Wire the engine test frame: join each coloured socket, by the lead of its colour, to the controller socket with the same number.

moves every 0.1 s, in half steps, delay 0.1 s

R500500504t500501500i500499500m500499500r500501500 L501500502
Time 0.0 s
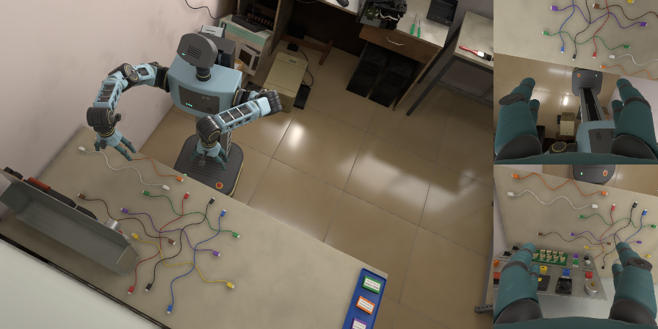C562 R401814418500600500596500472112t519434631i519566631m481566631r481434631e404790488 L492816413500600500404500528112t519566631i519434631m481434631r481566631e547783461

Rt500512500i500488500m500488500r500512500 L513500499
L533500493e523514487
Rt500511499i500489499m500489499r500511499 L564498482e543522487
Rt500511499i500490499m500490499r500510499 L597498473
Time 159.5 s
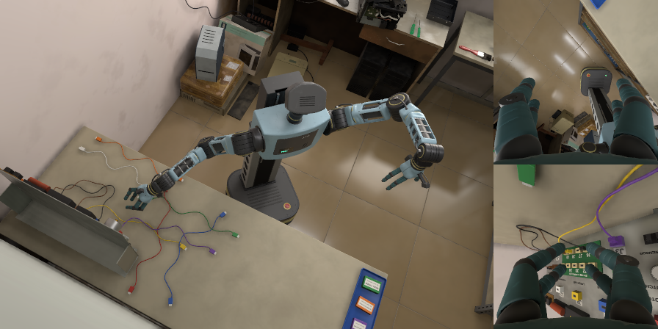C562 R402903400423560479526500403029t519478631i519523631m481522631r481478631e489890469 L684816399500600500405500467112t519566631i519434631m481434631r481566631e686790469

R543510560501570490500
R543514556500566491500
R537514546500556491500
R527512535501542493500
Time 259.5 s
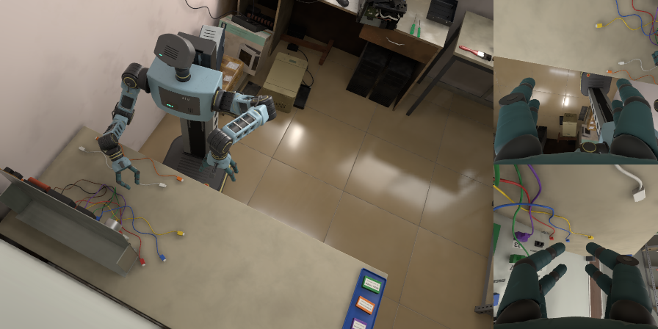C562 R403896420548562438578502562029t519478631i519522631m481523631r481478631e375901520 L501816402500600500404500528112t519566631i519434631m481434631r481566631e543790459

R594538557505428504500e495494482
R588536554505432504500e499494478
R572530546504442502500
R555522536503456501500
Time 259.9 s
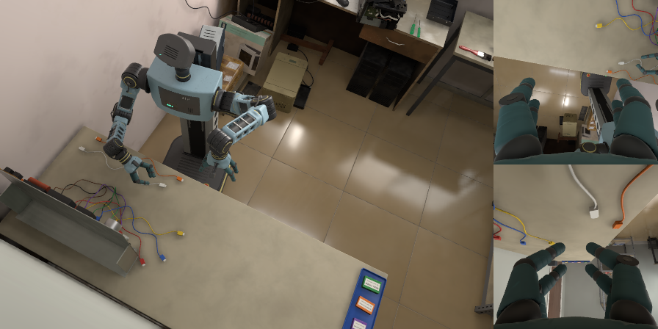C562 R420903430567565464546501589029t519478631i519522631m481523631r481478631e374900518 L501816402500600500404500528112t519566631i519434631m481434631r481566631e543790459

R531512522501474502500
hold
R503502505
hold
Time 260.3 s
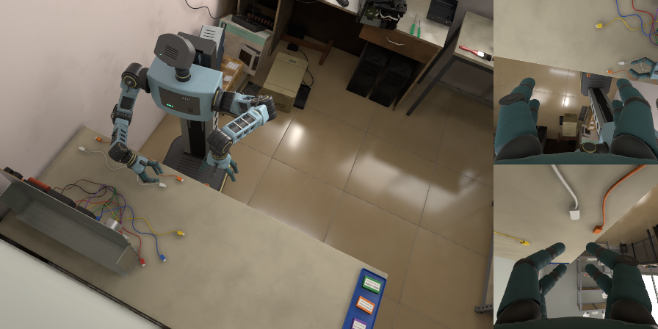C562 R427906435572566478528500596029t519478631i519522631m481523631r481478631e375900516 L501816402500600500404500528112t519566631i519434631m481434631r481566631e543790459

hold
hold
R504524500499496494500
R510550497498492488500
R515576494497490483500
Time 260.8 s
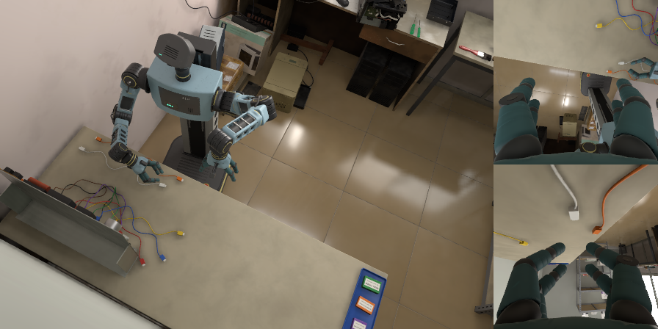C562 R427907435573566479528500596029t519478631i519522631m481523631r481478631e375900516 L502816402500600500404500528112t519566631i519434631m481434631r481566631e543790459

R517586493496490484500t500504500i500495500m500496500r500504500
R518578495496494489500
R514562497t500504500i500495500m500496500r500504500
R509536500499500498500t500504500i500495500m500496500r500504500
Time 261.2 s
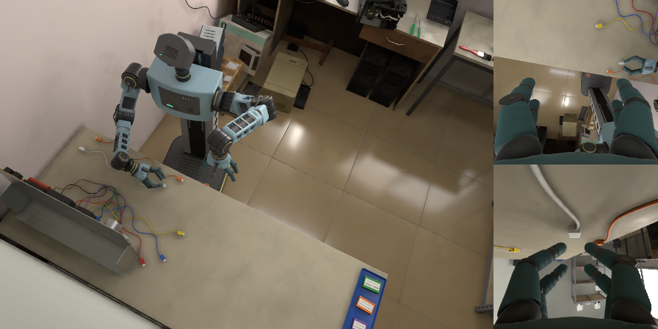C562 R430920434580558483522499598023t519481631i519519631m481520631r481480631e378901518 L501816402500600500404500528112t519566631i519434631m481434631r481566631e543790459

Rt500504500i500495500m500496500r500504500
Rt500504500i500495500m500496500r500504500
Rt500499500i500500499m500496500r500504500
Ri500500499m500496500r500504500
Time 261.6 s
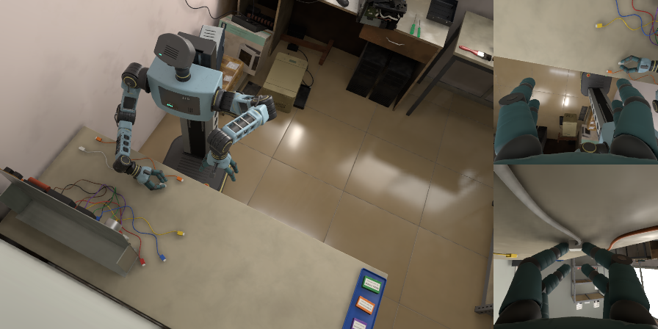C562 R431924433580557483522500598016t519484631i519516632m481516631r481485631e379902519 L501816402500600500404500528112t519566631i519434631m481434631r481566631e543790459

R501500502m500496500r500504500
Rm500496500r500504500
Ri500501500m500496500r500504500
R500498500m500496500r500504500
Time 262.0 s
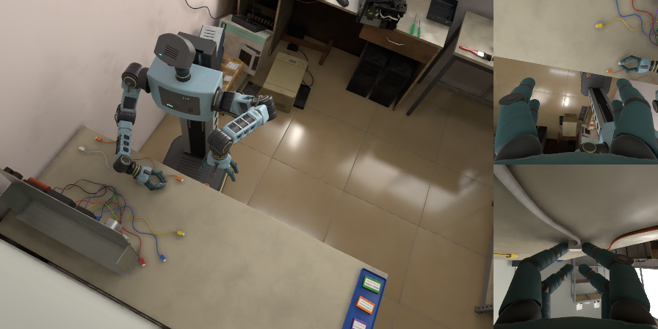C562 R431924433580557482522500598017t519483630i519516631m481511631r481489631e379902519 L502816402500600500404500528112t519566631i519434631m481434631r481566631e543790459

Rm500496500r500504500
Rm500496500r500504500
R499496503t500506498i500490497m500491496r500509496
R498488504t500516493i500474488m500476485r500523485e503502498
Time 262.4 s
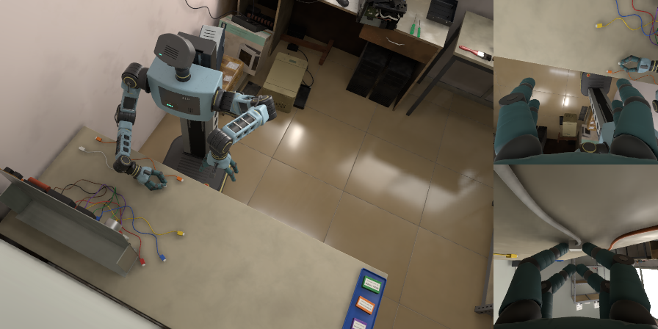C562 R431924433580557483522499598018t519483630i519517631m481507631r481493631e379902518 L501816402500600500404500528112t519566631i519434631m481434631r481566631e543790459

R493478504t500519492i500471485m500473482r500527482
R491464505
R487452505t500518492m500473482
R487450505t500519491i500471483m500472481r500527481
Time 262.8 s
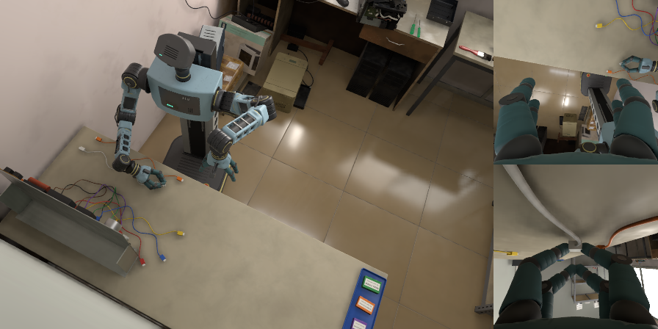C562 R430921433580557482522499598012t519486630i519514630m481505630r481495630e379902518 L502816402500600500404500528112t519566631i519434631m481434631r481566631e543790459

R489456504i500470483m500471480r500528481
R493474504t500520490i500469481m500470479r500529479
R497486502t500521490i500468481m500469478r500530478
Rt500521489i500467479m500469476r500531477
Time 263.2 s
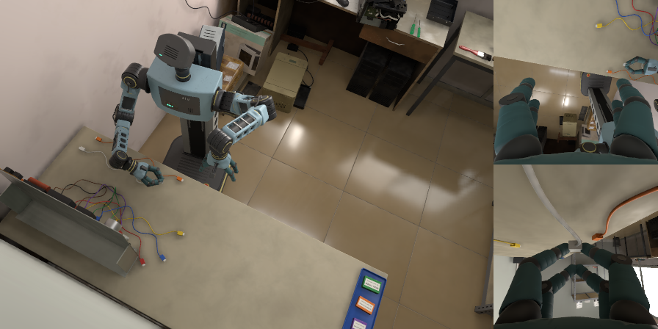C562 R429914434580558482522500598012t519486629i519513630m481505630r481495630e377901518 L501816402500600500404500528112t519566631i519434631m481434631r481566631e543790459

Rt500522489m500468476r500532476
Rt500523488i500465477m500467474r500533474
Ri500464476m500466474
R493494499500504500500t500524487i500463475m500465472r500535472
R479486496499514498500t500525486i500462473m500464470r500535470
R459474489499528498500i500461472m500464469r500536469
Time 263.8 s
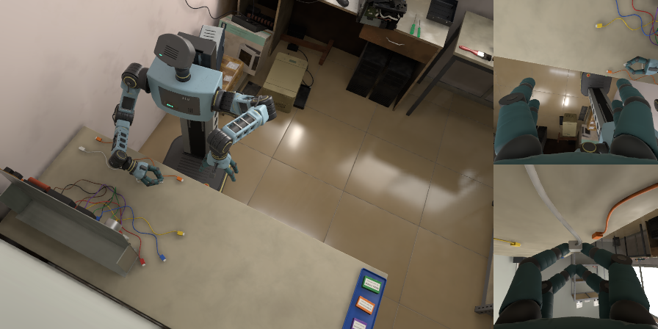C562 R428913434580557482522499598011t519486629i519513630m481505630r481495630e376901517 L501816402500600500404500528112t519566631i519434631m481434631r481566631e543790459

R436462481499544498500t500526485i500461471m500463468r500537468e495504532
R419454475497558499500t500527485i500460470m500462467e497504536
R408450472497566499500t500529483i500458466m500460463r500539464e498504538
R403450470497568499500t500532480i500455460m500458457r500542457e500504532
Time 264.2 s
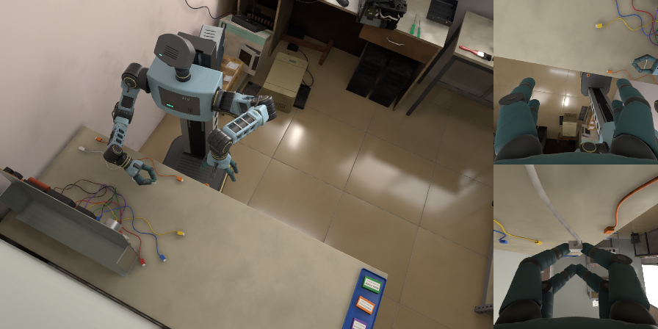C562 R419908430575557465543500590011t519486629i519513630m481505630r481496630e375901522 L501816402500600500404500528112t519566631i519434631m481434631r481566631e543790459

R402452468499570498500t500534476i500452454m500456450r500544451e504504523
R399456468499570498500e509504516
R399456468497570499500i500452453e511504507
R398456466497570499500e514504497
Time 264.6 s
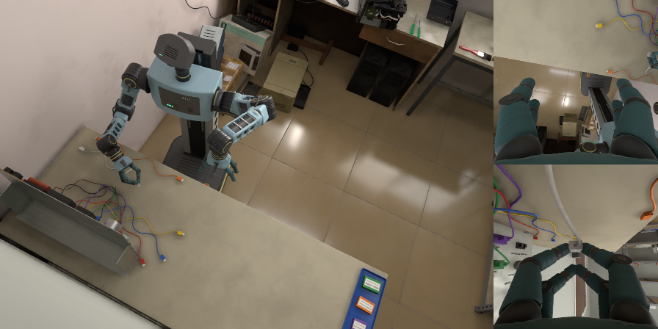C562 R402900424555556438575500567011t519487629i519513630m481505630r481496629e376902527 L501816402500600500404500528112t519566631i519434631m481434631r481566631e543790459

R400456465497570499500e516504484
R404460460497572499500e520504470
R409466453497572499500e525504456
R416474442498572501500e532502438
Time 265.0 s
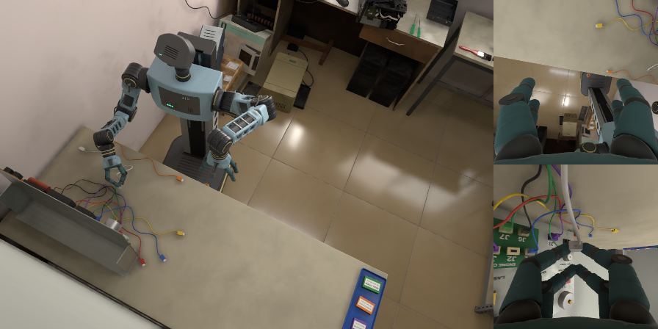C562 R385893417527555421595500532010t519487629i519513630m481505630r481496629e378903525 L501816402500600500404500528112t519566631i519434631m481434631r481566631e543790459

R427482428498570501500e539496423
R436494415498570501500e547490412
R442502406498570501500
R451516406498562501500
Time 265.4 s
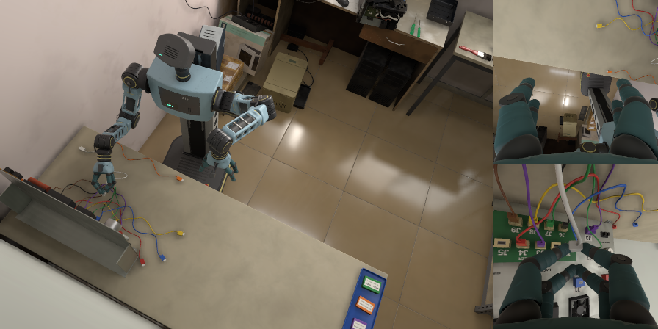C562 R370890405493555416600499492010t519487629i519513630m481505630r481496629e384902514 L501816402500600500404500528112t519566631i519434631m481434631r481566631e543790459

R461532414498546501500
R471544432499528503500
R477546451499514503500
R485538469
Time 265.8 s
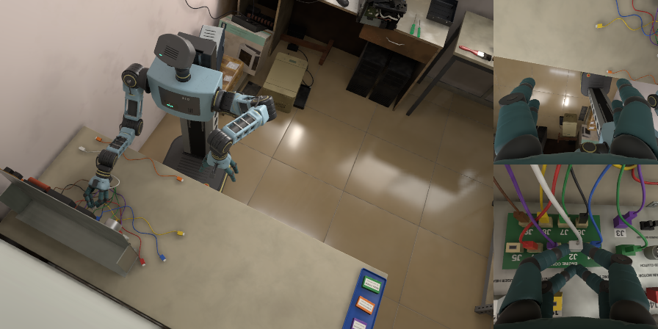C562 R362894390469554422593499463010t519487629i519513630m481505630r481496629e389899501 L502816401500600500404500528112t519566631i519434631m481434631r481566631e543790459

hold
hold
hold
hold
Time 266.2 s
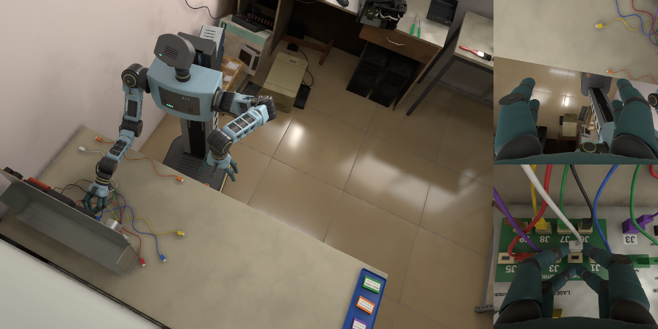C562 R360899386467554423592500460010t519487629i519513630m481505630r481496629e390898499 L501816402500600500404500528112t519566631i519434631m481434631r481566631e543790459

R501500502
hold
R502500499t500533478i500452452
hold
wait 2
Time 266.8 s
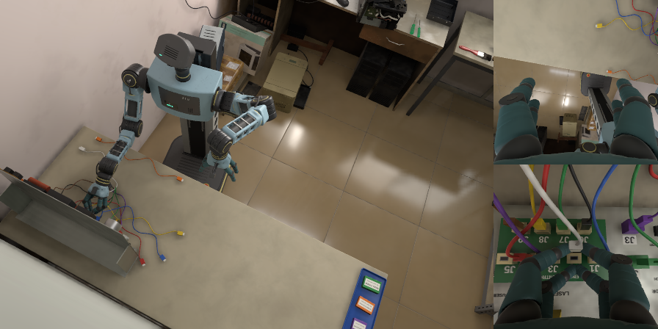C562 R361899385467554423592500460010t519487629i519513630m481505630r481496629e390898499 L501816402500600500404500528112t519566631i519434631m481434631r481566631e543790459

hold
R497488499
R492478493501500502500
R489474488
R489480485
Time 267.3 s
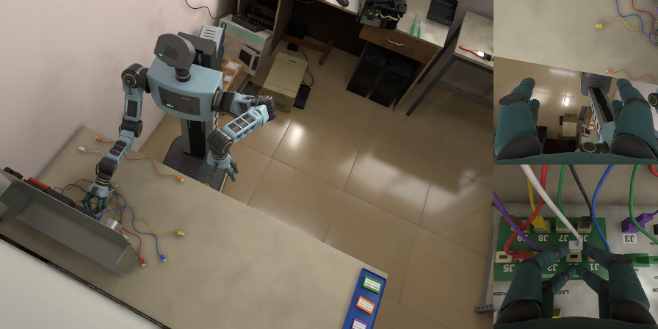C562 R360898385467554423592500460010t519487629i519513630m481505630r481496629e389897498 L501816402500600500404500528112t519566631i519434631m481434631r481566631e543790459

R490490487501500502500
R493494488
R493498492
R494498494
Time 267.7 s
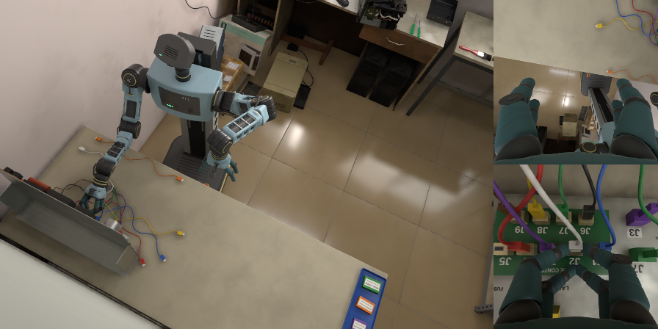C562 R359896382466554423592501460010t519487629i519513630m481505630r481496629e388895495 L501816402500600500404500528112t519566631i519434631m481434631r481566631e543790459

hold
hold
R496500498
hold
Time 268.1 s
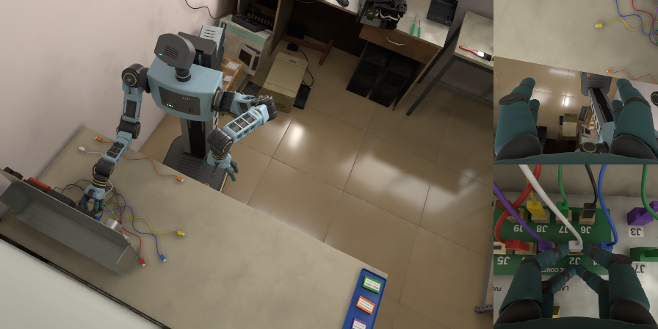C562 R358896381466554423592502461010t519487629i519513630m481505630r481496629e388894494 L502816402500600500404500528112t519566631i519434631m481434631r481566631e543790459

hold
R493502492498500501500
R490504487497498502500
R487506482
R486506480497496502500
